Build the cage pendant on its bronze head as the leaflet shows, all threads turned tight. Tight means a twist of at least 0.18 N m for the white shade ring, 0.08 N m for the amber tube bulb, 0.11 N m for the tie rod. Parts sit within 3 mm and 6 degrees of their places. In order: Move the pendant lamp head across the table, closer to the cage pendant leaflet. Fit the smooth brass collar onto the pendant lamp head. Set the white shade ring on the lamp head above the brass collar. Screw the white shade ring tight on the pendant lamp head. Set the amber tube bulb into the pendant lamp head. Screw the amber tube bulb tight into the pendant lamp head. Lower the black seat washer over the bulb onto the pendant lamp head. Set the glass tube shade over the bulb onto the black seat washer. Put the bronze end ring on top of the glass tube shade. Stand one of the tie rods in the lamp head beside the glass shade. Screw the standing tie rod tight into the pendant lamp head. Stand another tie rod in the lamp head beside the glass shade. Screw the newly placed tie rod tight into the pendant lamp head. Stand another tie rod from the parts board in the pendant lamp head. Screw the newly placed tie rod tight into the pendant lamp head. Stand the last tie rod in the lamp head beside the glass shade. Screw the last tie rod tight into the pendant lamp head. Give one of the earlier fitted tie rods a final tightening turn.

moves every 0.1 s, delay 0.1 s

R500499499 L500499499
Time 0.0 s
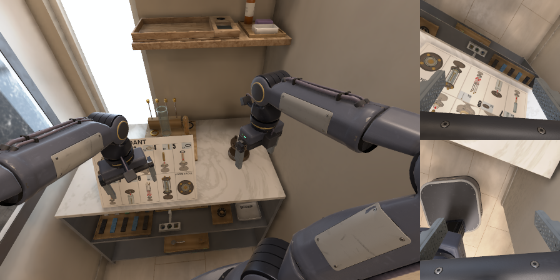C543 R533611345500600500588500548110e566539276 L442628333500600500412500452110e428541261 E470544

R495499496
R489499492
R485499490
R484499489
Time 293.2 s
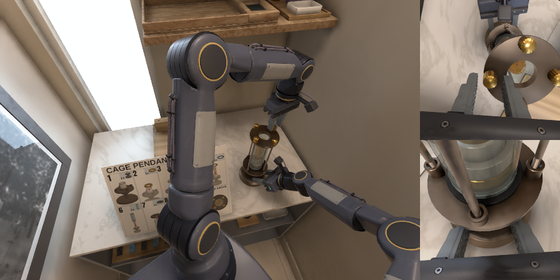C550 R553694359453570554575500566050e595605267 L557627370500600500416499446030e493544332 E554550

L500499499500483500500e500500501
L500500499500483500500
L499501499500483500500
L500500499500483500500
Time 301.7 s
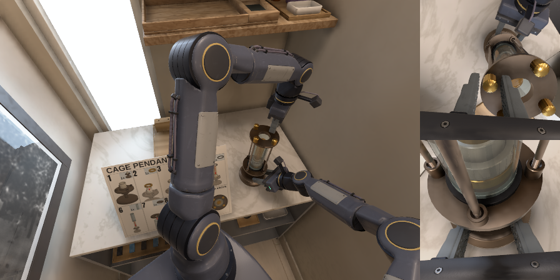C550 R553694359453570554575500566050e595605267 L557629370500600500445500416023e494544332 E554550

L500499499
L500499499500500500497
hold
L500499499500500500497
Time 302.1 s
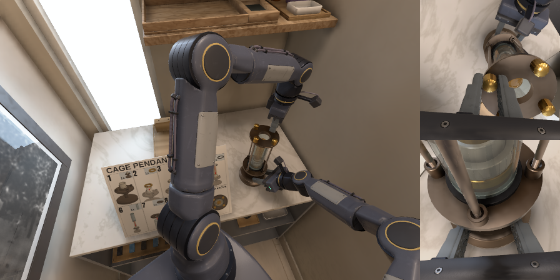C550 R553694359453570554575500566050e595605267 L557629370500600499445499416018e494544332 E554550

hold
L500499499500504500497
L500499499500525500497
L500500499500547500497
L500500499500555499497
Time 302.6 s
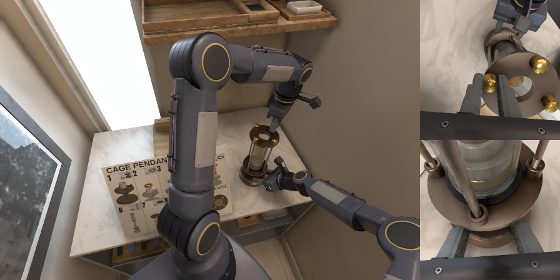C550 R553694359453570554575500566050e595605267 L557629370500600499433499426017e494545332 E554550

L500499499500558499497
L500499499500559500500
L500500499501558500497e494506509
L500500499501558499497
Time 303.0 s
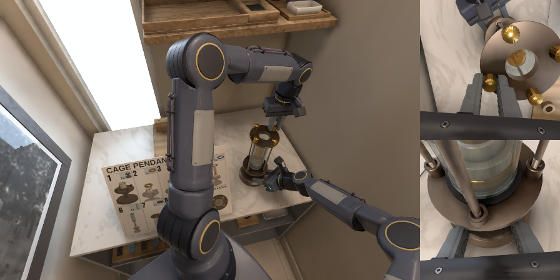C550 R553694359453570554575500566050e595605267 L557629370500600499401500513017e491547335 E554550

L500500499500559499500
L500500499500559500500
L500499499500558500500
L500499499500558500497e495508509
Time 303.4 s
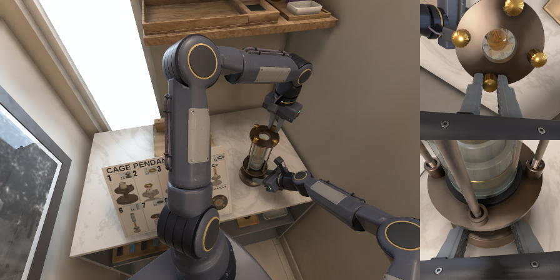C550 R553694359453570554575500566050e595605267 L557630370500600500446500584017e489549338 E554550

L500500499500559500500
L500500499500557500500
L500500499500558500497
L500500499500558500500e494509509
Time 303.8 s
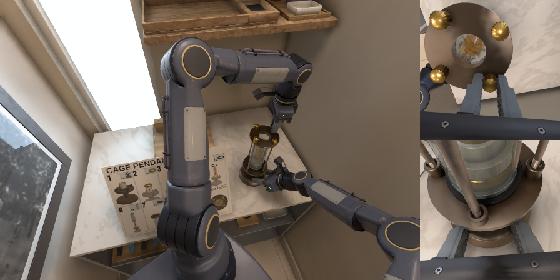C550 R553694359453570554575500566050e595605267 L557629370500600500520500598017e487551341 E554550

L500500499500557499500
L500500499500558499500
L500500499500557500500
L500500499500559500500e495512510
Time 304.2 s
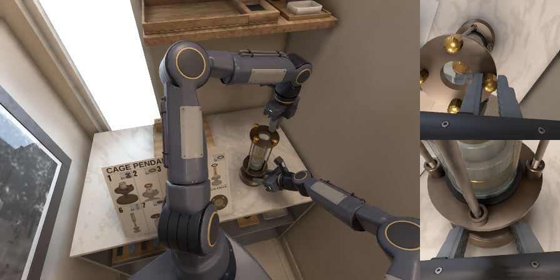C550 R553694359453570554575500566050e595605267 L557630370500600499588500547017e485555344 E554550

L500500499500559500500
L500500499500558499500
L500500499500558499500e495512510
L500500499500557500500
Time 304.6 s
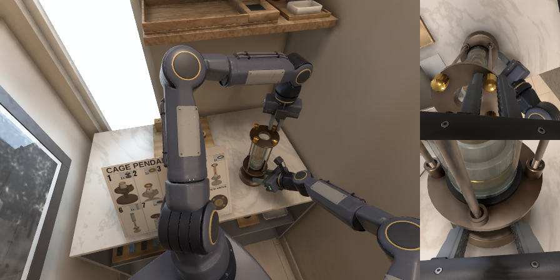C550 R553694359453570554575500566050e595605267 L557629370500600499592500461017e483559348 E554550

L500499499500554500500
L500499499500534499500
hold
hold
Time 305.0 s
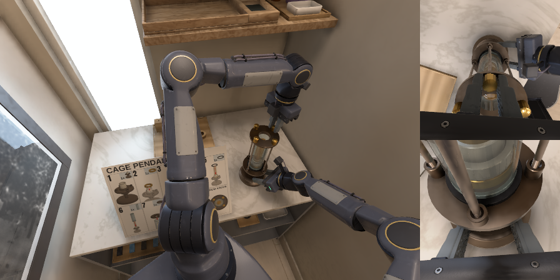C550 R553694359453570554575500566050e595605267 L557630370500600499544500410017e482563351 E554550

L500499499500500500500
L500499499500500500510
L500499499500500500509
hold
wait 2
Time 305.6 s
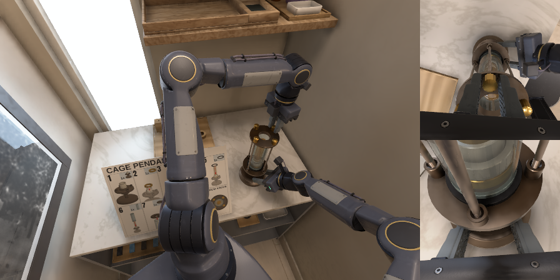C550 R553694359453570554575500566050e595605267 L557629370500600499543499410026e482563351 E554550

hold
L499500498500496500500
L499500498500476500500e501498498
L500499499500454500500
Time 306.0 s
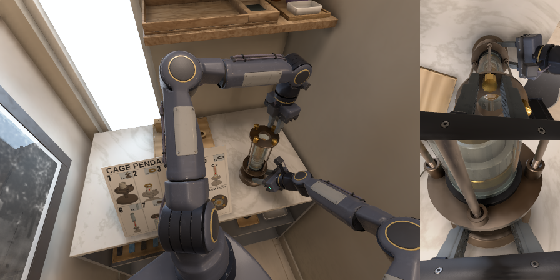C550 R553694359453570554575500566050e595605267 L557630370500600499549499413026e482563351 E554550

L501499499500443500500
L500499499500442501500
L500499499500443501500e505491493
L500499499500443500500
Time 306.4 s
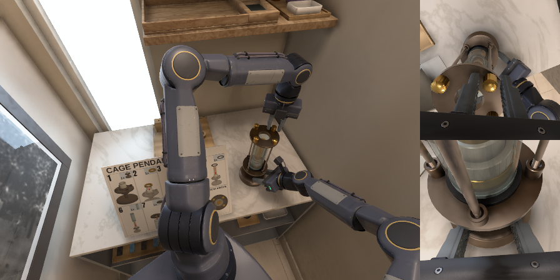C550 R553694359453570554575500566050e595605267 L557629370500600499599500489026e484558347 E554550

L499499499500443500500
L500499499500442500500
L500499498500442500500e505493494
L500499499500442501500
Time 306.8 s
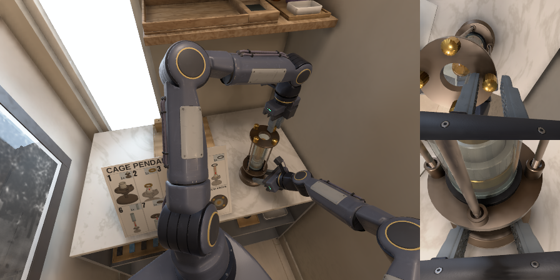C550 R553694359453570554575500566050e595605267 L557630370500600499580500560026e485554344 E554550

L499499499500441501500
L500499499500443500500
L500500499500441500500
L500499499500443500500e505495494
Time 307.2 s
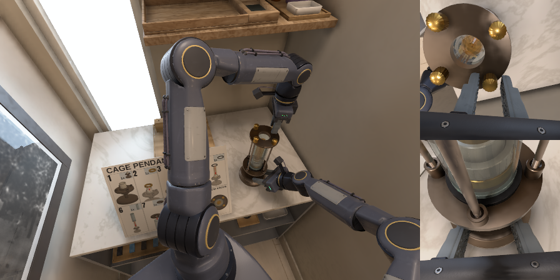C550 R553694359453570554575500566050e595605267 L557630370500600499503501600026e488551341 E554550

L500499499500443500500
L499499499500442500500
L500499498500443501500
L500499498500442501500
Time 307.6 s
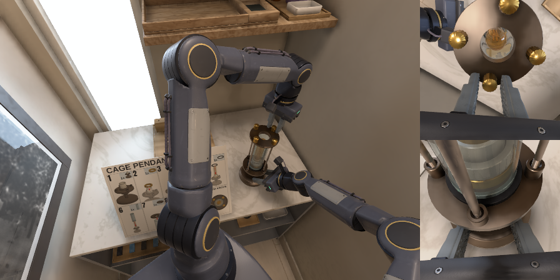C550 R553694359453570554575500566050e595605267 L557629370500600500419500559026e491548336 E554550

L500500499500441500500e504497496
L500499499500442500500
L499499500500442500500
L500499499500442500500
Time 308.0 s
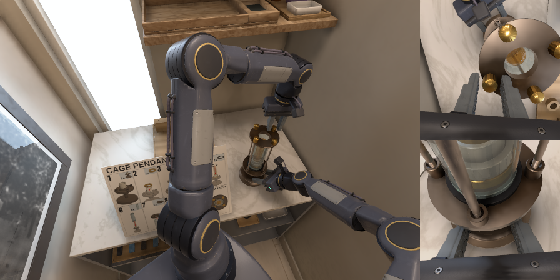C550 R553694359453570554575500566050e595605267 L557629370500600499401500487026e492546335 E554550

L500500499500441500500
L500499499500447500497
L500499499500466500497
L499499499501487500497
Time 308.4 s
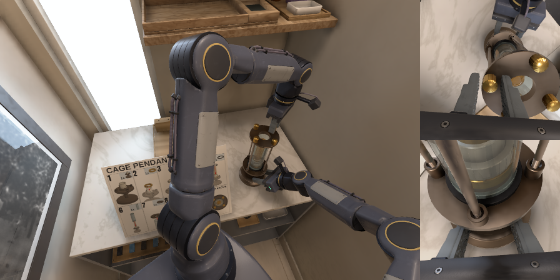C550 R553694359453570554575500566050e595605267 L557630370500600499442499419026e495544332 E554550

L499499499501498500497
L500499499500500500497
L500500499
L500500499500501500497
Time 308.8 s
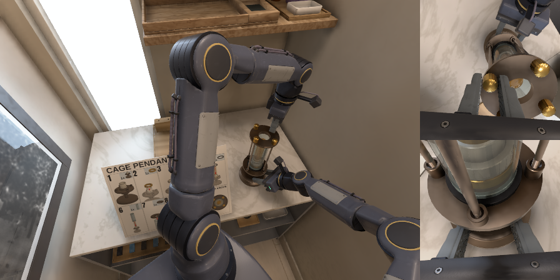C550 R553694359453570554575500566050e595605267 L557630370500600500446500416020e495544331 E554550

hold
L500499499500500500497
hold
L500499499500504500497
L500499499500524500497e496503505
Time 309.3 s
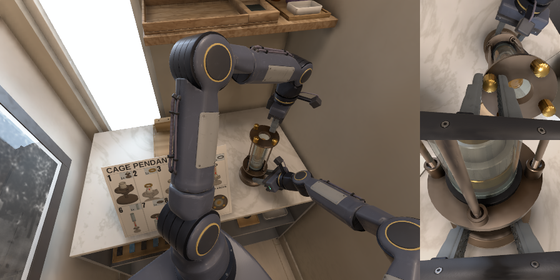C550 R553694359453570554575500566050e595605267 L557630370500600500445500416017e495544331 E554550

L500499499500546500497
L500499499500556500497
L500499499500558500497
L500499499500558499497
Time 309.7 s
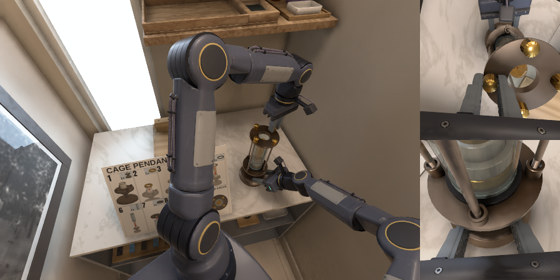C550 R553694359453570554575500566050e595605267 L557630370500600500409500459017e493545333 E554550

L500499499500559499497e493506508
L500499499500559500500
L500499499500558500500
L500499499500558500500
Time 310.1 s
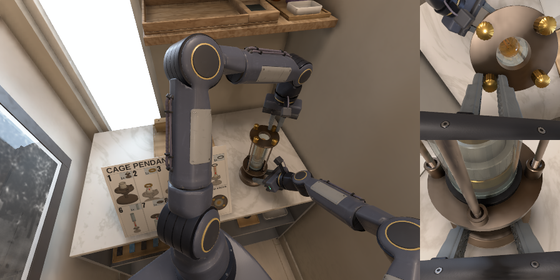C550 R553694359453570554575500566050e595605267 L557630370500600499415500553017e490548337 E554550

L500499499500559499500
L500499499500558499500e493508509
L500499499500559500500
L500499499500558500500
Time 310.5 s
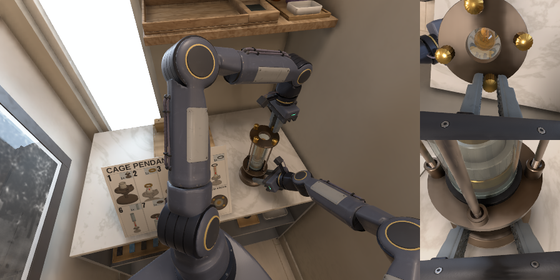C550 R553694359453570554575500566050e595605267 L557630370500600499487501599017e488551340 E554550

L500499499500559499500
L500499499500559499500
L500499499500557500500e494510510
L500499499501558500500
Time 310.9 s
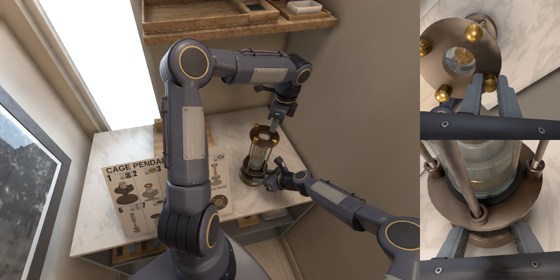C550 R553694359453570554575500566050e595605267 L557630370500600499560501580017e486553342 E554550

L500499499500558499500
L500499498500557499500
L500499498500558500500e495512510
L500499498500558500500
